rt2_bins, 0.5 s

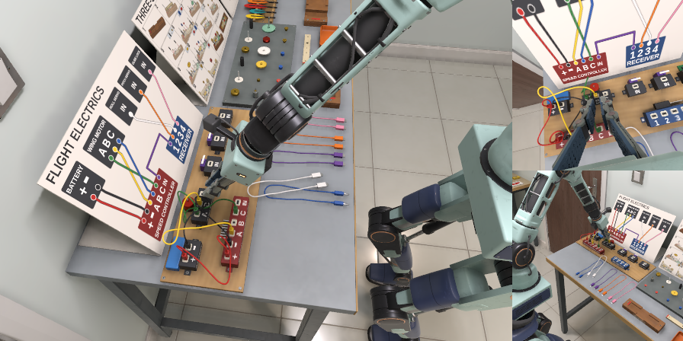R 631 73 105, 50 -1 -87, 0 -100 2, 13. Base. Camera 478 473 764, 8 -57 -82, -99 -13 -1

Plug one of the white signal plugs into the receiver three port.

0 90 113 154 120 194 136 211 128 128 128
